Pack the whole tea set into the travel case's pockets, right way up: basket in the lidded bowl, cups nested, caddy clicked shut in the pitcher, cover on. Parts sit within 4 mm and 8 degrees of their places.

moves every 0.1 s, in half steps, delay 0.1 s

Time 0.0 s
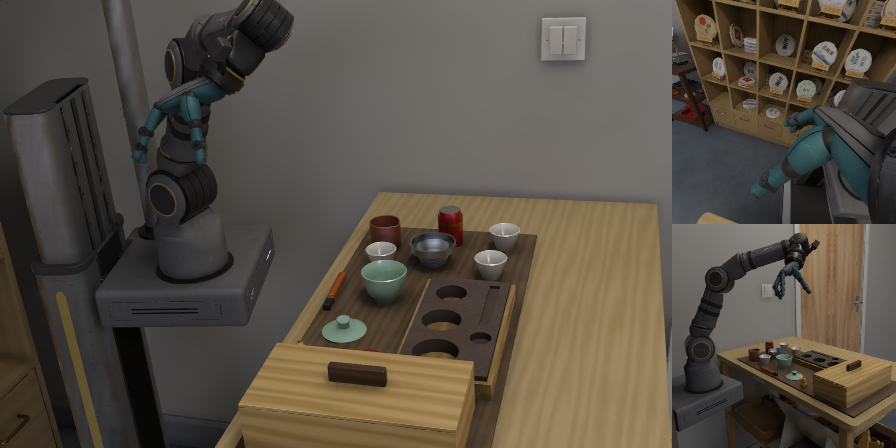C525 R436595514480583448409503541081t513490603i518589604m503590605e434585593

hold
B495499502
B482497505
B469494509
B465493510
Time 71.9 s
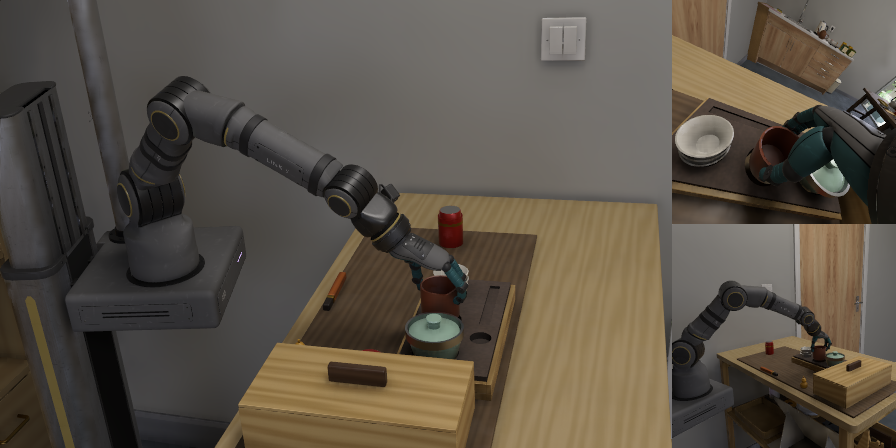C525 R526667538517595526582500443053t512506605i518571605m503572605e430598574

hold
hold
hold
R501510503
R503522503497500501500t500521498m501493499
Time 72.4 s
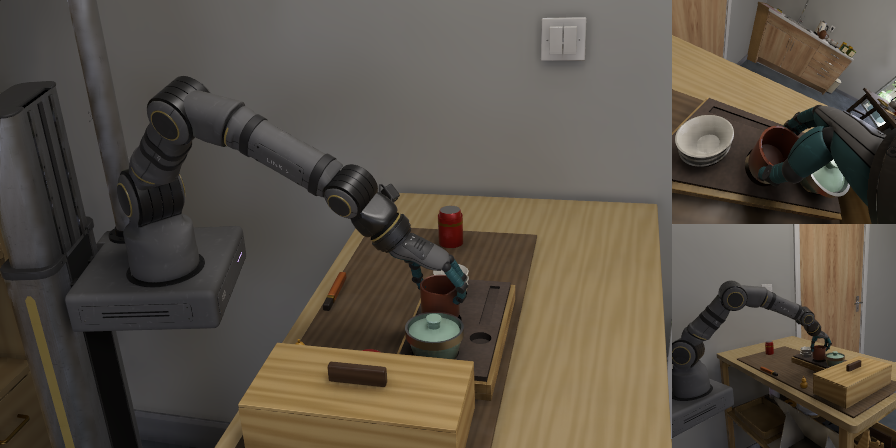C525 R526667538517595526582500443053t514506604i518571605m503572605e430598574

R505536504
R503540503
R502538501
R500528500
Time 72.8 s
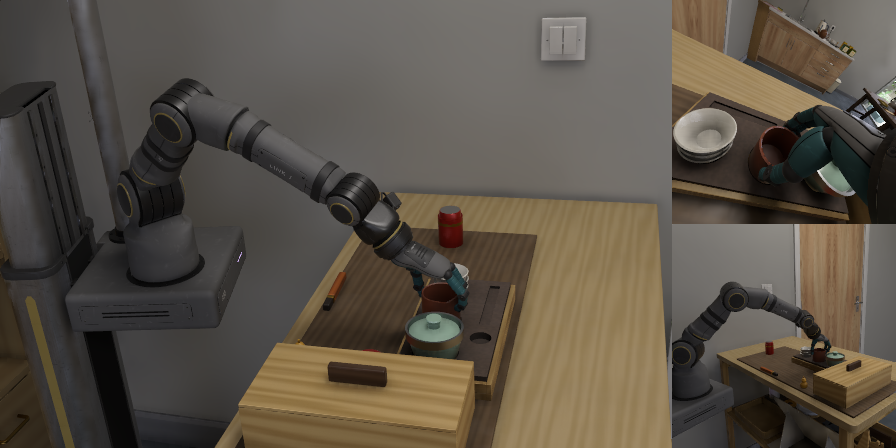C525 R527672538517595525582500443053t513505604i518571605m504572605e431599573

R500518500
hold
hold
hold
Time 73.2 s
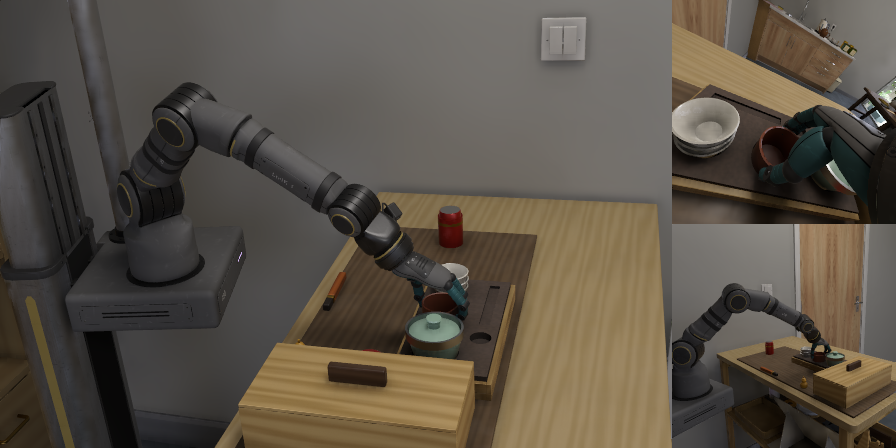C525 R527676538517595525582500443053t513505604i518571605m504572605e432600572

hold
Rt501516499i499490500m500495500
Rt500506500i500497500m500498500
Rt500499500i500501500m500501500
Rt500499500i500501500m500501500
Rt500498500i500502500m500502500
Rt500498500i500502500m500502500
Rt500495500i500506500m500505500
Rt500492500i500509500m500509500
Rt500494500
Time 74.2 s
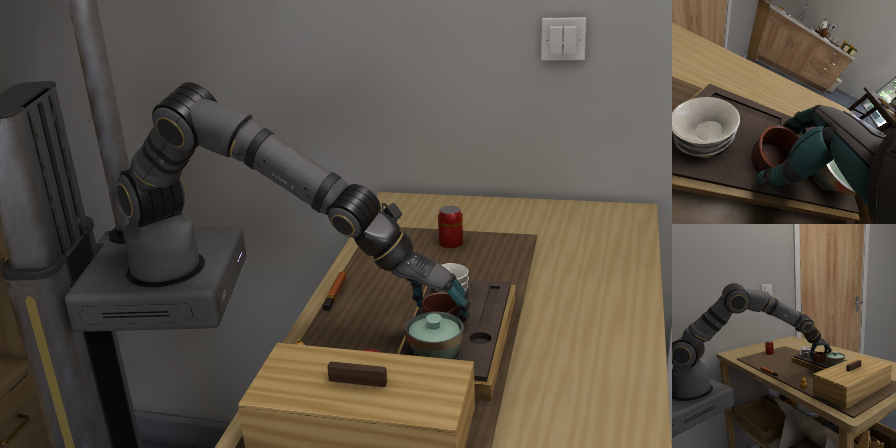C525 R527676538517595524582500443064t513500604i518577605m503577605e432600572

R500500500
Rm500501500
hold
Rt500501500
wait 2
R500482500t500502500i500498500
R500462500t500506501i499496501m500498500
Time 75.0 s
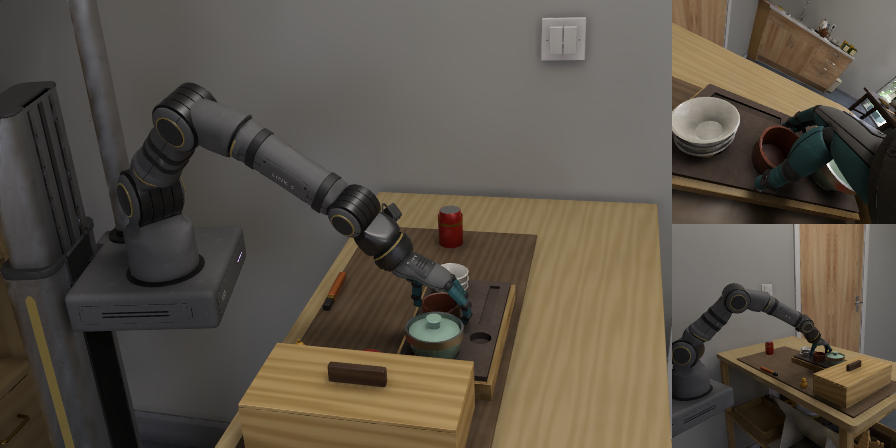C525 R527676538517595524582500443074t513496604i518582605m503582605e432600572

R494444498497510501500t500502500i500498500
R489438495494520504500t500503500i500498500m500499500
R480442492492530508500t500510501i500494501m500497500
R473452487490538509500t500501500i500501500m500499500
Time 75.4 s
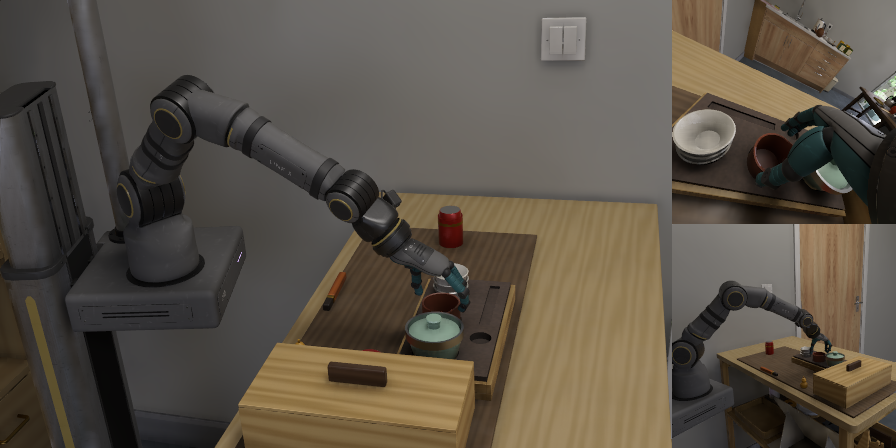C525 R526669538517596523580500440068t513500605i518579606m503581605e431597576

R466466482489542511500t500507500i500496500m500496500
R461474480488544513500t500495499i500502499m500499500
R455482477490544513500
R451490473490546513500
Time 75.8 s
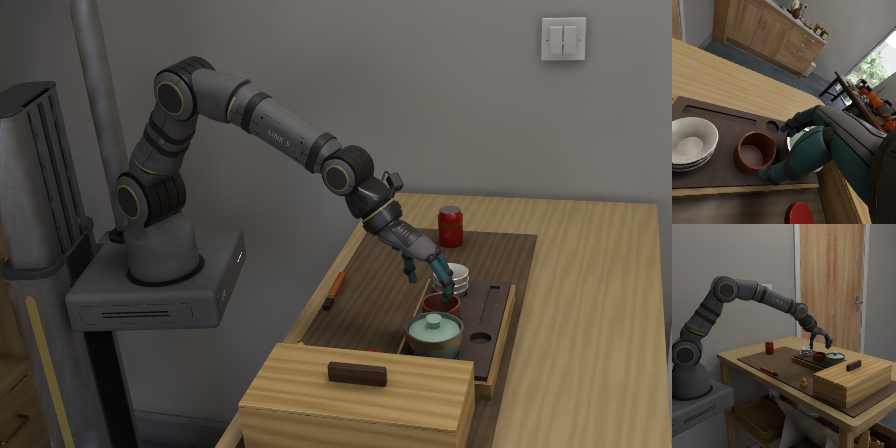C525 R521663535516598514565500424059t513505605i518576606m503578605e431592586

R447496472490546513500
R446502469491546516500
R446506469491544516500
R444512468493544517500
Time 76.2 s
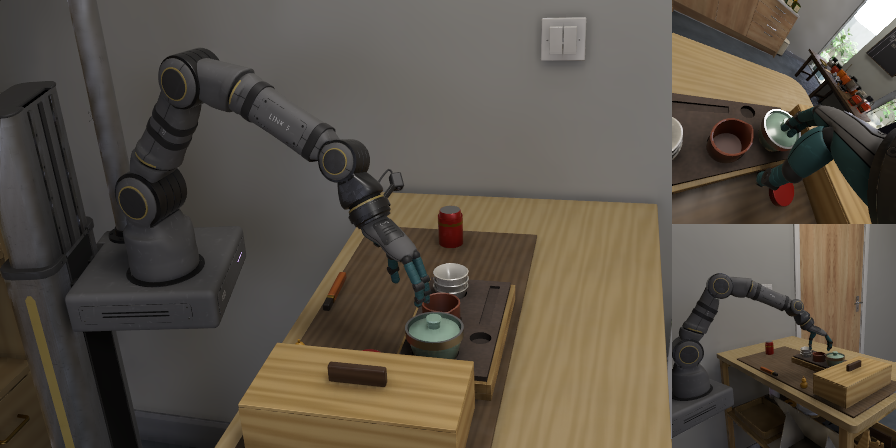C525 R513662531511599506544500410066t513500604i518578605m503578605e432590593

R444520468493544517500
R444532468496542516500
R446554469497532512500
R451572473
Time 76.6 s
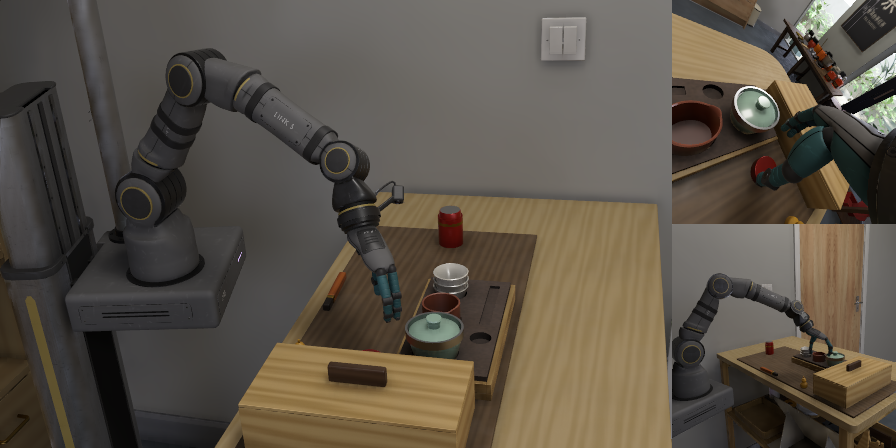C525 R503664526503600501521500402066t513500604i518578605m503578605e435591595

R465572481
R479560489499504502500
R492540494
R496526498
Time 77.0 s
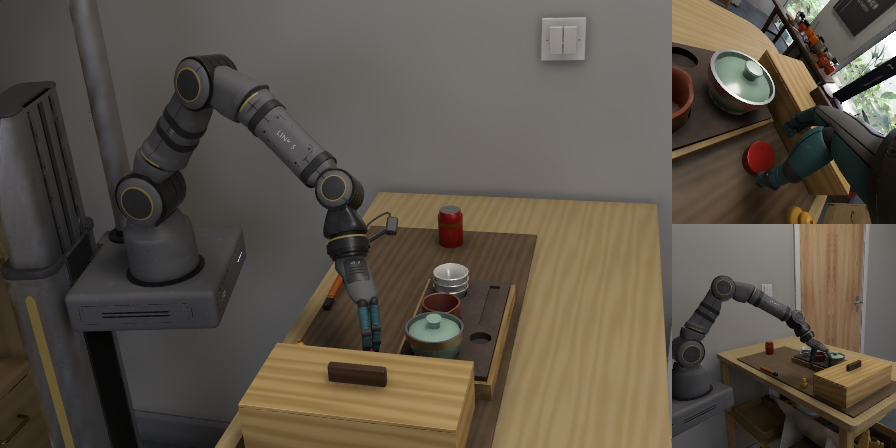C525 R497675522500600500513500401066t513500604i518578605m503578605e438593594

hold
hold
hold
hold
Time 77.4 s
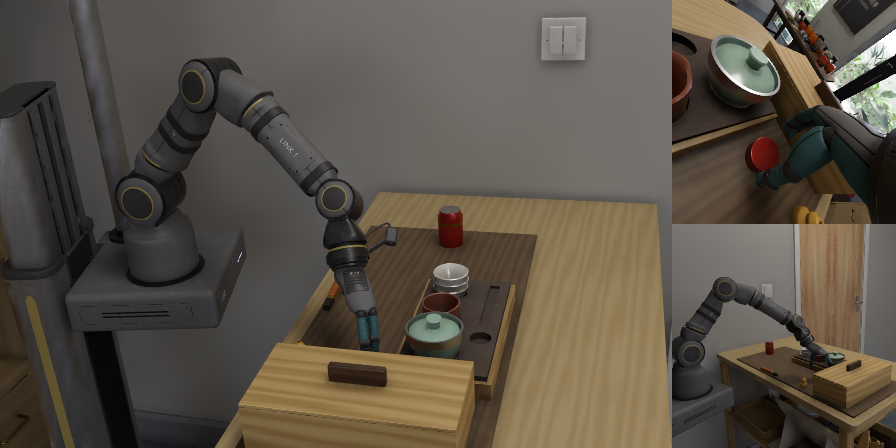C525 R496679522500600500512500401066t513500604i518578605m503578605e440594594

hold
R502516501
R502532501
R502544501
R500546500
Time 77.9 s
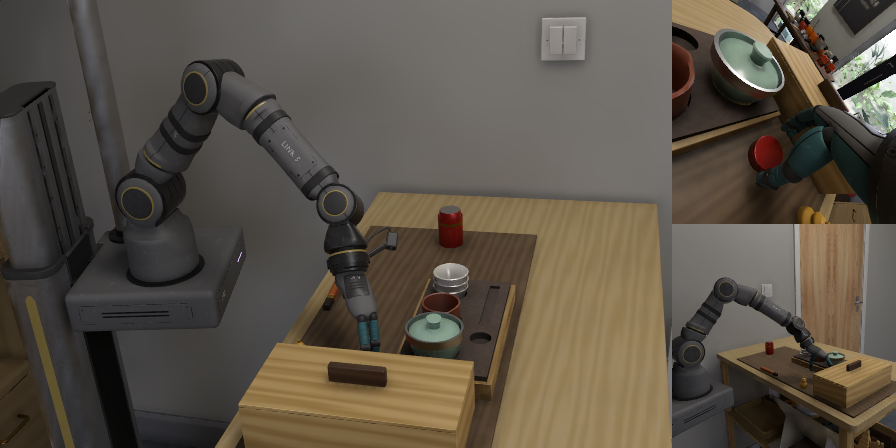C525 R496681522500600500512500401066t513500604i518578605m503578605e440595594

R500534500
hold
hold
hold
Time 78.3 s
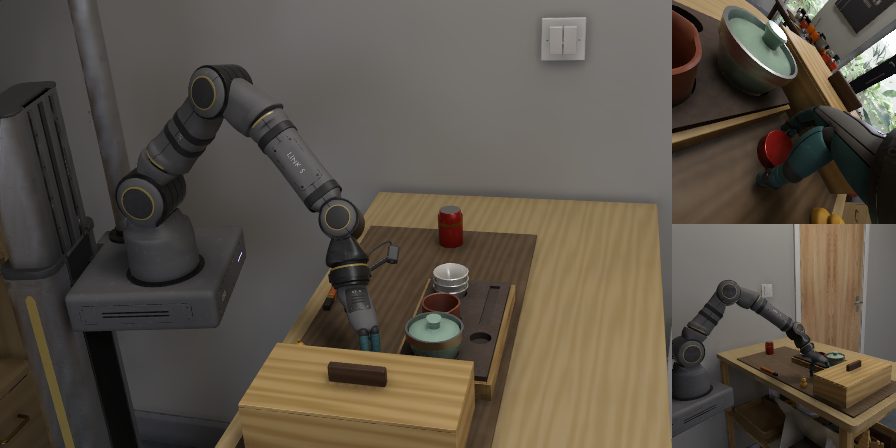C525 R496687522500600500512500401066t513500604i518578605m503578605e443597594

hold
Rt500503500i500497500m500497500
Rt500505500i500495500m500495500
Rt500505500i500495500
Rt500505500i500495500m500495500
Rt500505500i500495500m500495500
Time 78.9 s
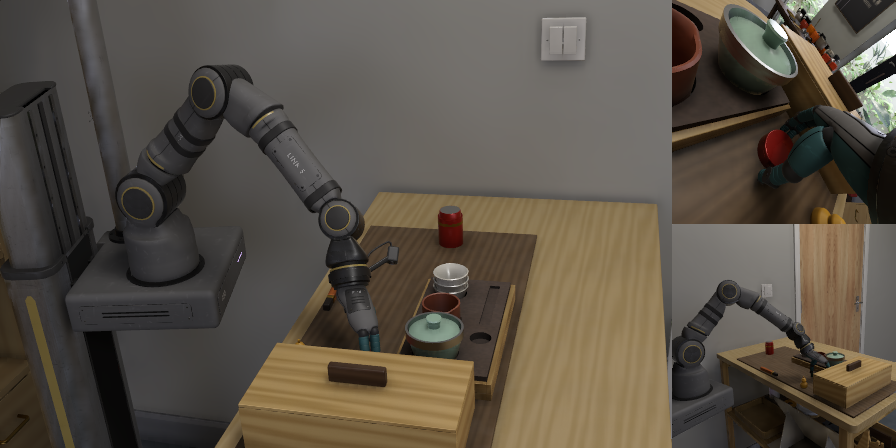C525 R496687522500600500513500401058t513504604i518574605m504574605e443597594

Rt500505500i500495500m500495500
Rt500505500i500495500m500495500
Rt500505500i500495500m500495500
Rt500505500i500495500m500495500
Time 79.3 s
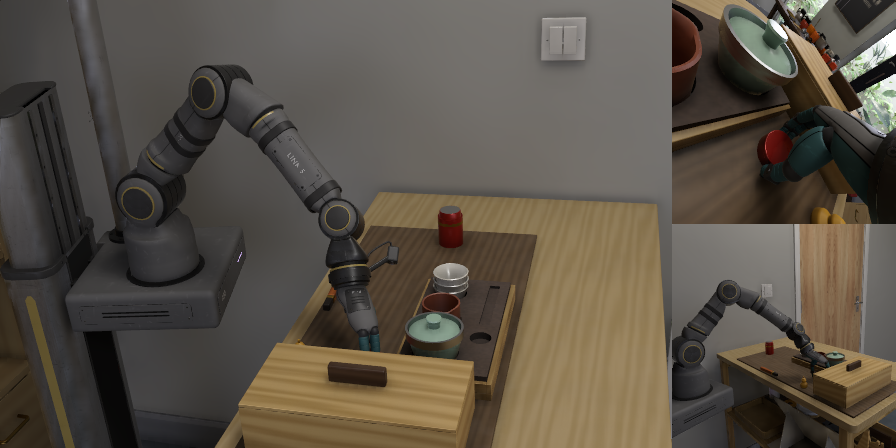C525 R496687522500600500513500401047t513509604i518568605m504569605e443597594

Rt500501500i500499500m500499500
Rt501512499i500494499m500497499
Rt501524496i499486498m500493498
R500496500t502531492i499481496m500490497
R503482503500498500500
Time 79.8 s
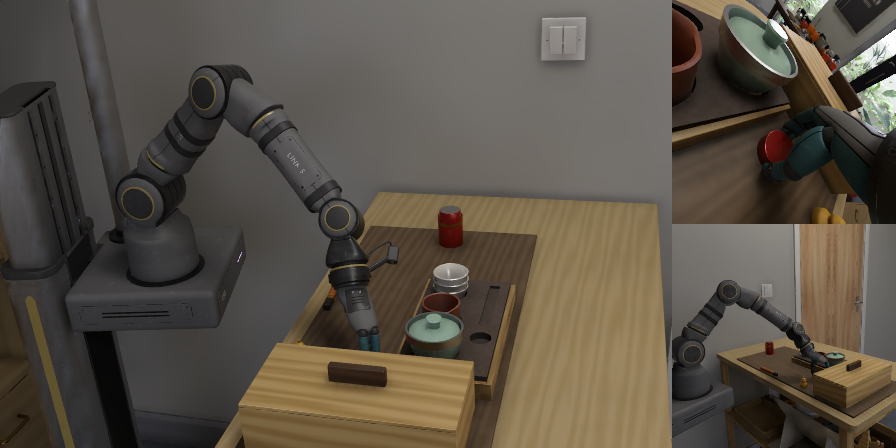C525 R496687522500600500512500401042t513512605i518566605m503566605e443597594

R506464511500494500500t503530492i500479495m500488497
R517452537500490500500
R530446569500484500500m501488497
R540452597500482500500
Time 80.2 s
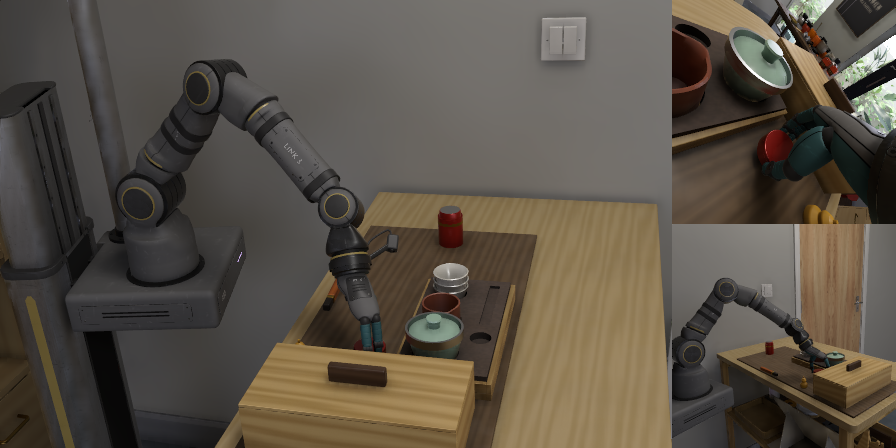C525 R498681525500600500516500401041t513512605i518566605m503566605e441595595

R549460613500480500500
R552468621502478501500
R553474623502476501500e478482532
R555476624502474501500
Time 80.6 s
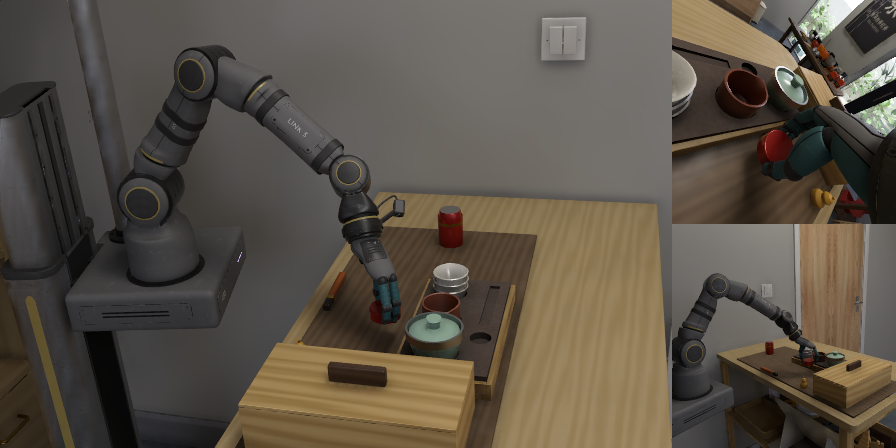C525 R505675543500600500527500404041t513512605i519566605m504566605e437590602

R555474624501472498500
R554476626501472498500
R552474625500470500500
R552476625502470501500
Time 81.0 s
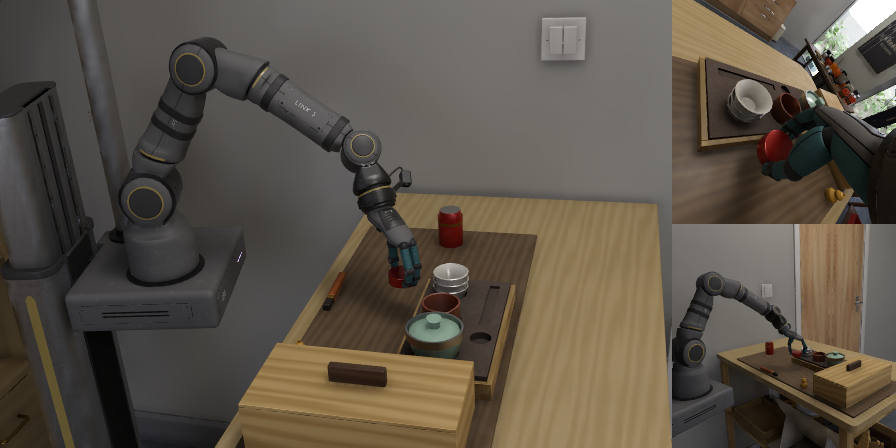C525 R514671563501600500541500409041t513512605i519566605m504566605e434588606

R555476624502470501500
R555476624502472501500
R555476624500472500500
R555476624501474498500
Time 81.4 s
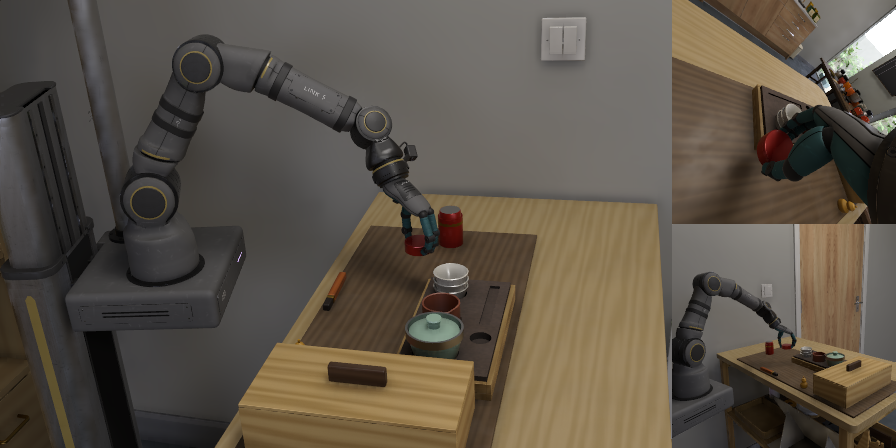C525 R523667583500600500556500417041t513512605i519566605m504566605e434588610

R554476626501474498500
R555476624503478499500
R553478623502480501500
R552482621502484501500
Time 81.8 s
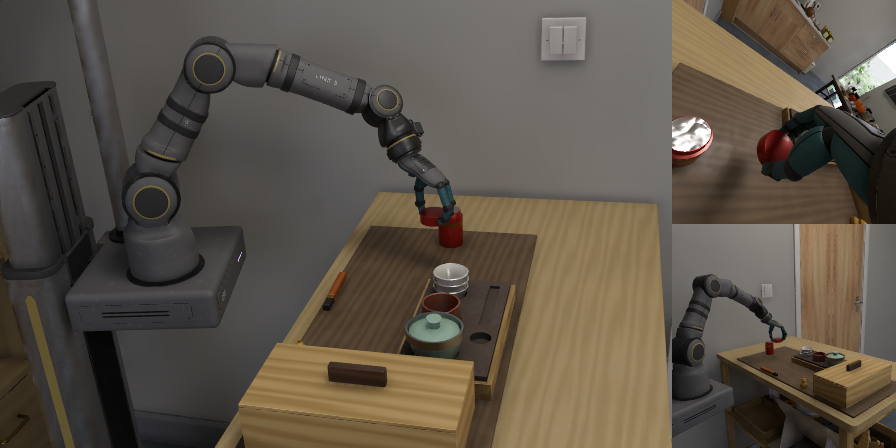C525 R531663603500600501566500425041t513512605i519566605m504566605e437590615

R549488613500486500500
R536502586
R524512557
R513516531
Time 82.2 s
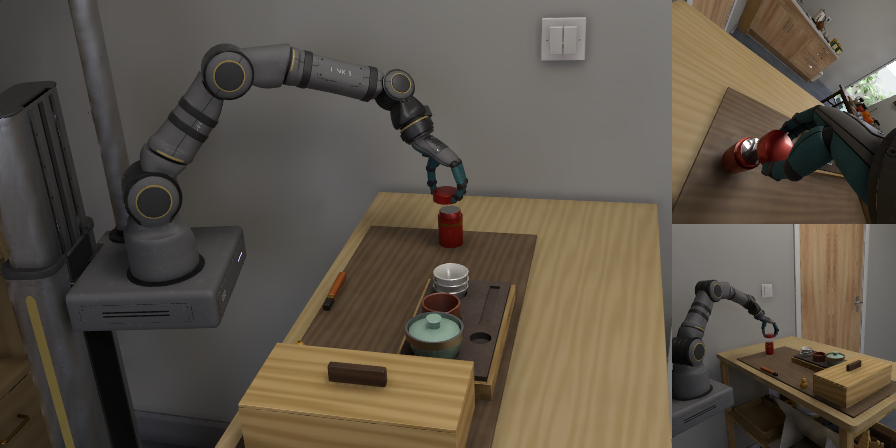C525 R538662620500600501571501430041t513512605i519566605m504566605e443595620

R507512514
hold
hold
hold
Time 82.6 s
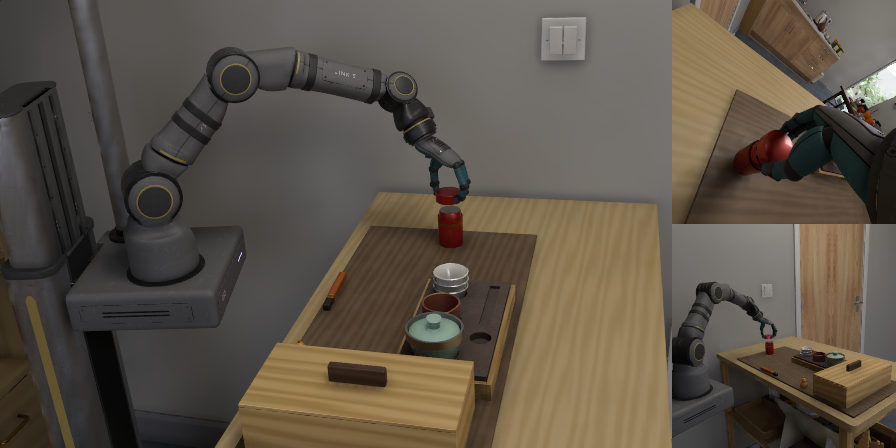C525 R540664623500600501572500430041t513512605i519566605m504566605e445598622

Rt504531491i498479495
hold
hold
R500510494
R502520490
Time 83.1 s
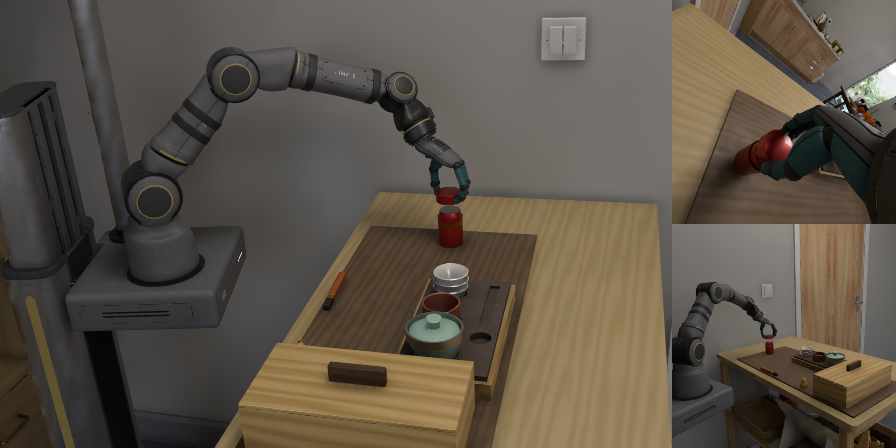C525 R540664623500600501572500430041t514512605i517566605m503565605e445598622

R502530490
R502534494
R502532496
R501528498t501530491
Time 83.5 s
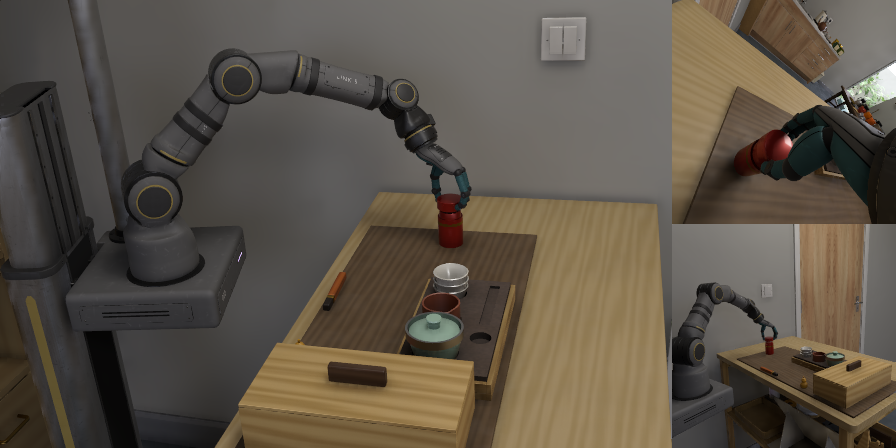C525 R540668622500600501572500430041t514512605i517566605m503565605e446598622

R499520497
R499516497
R499512497
R500516500
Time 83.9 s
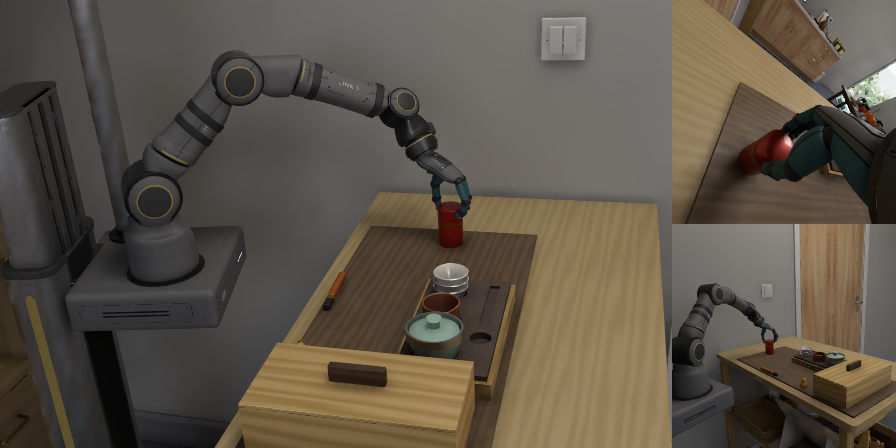C525 R540672622500600501572500430041t514512604i517566605m503565605e446599622

R500516500502500501500
hold
hold
hold
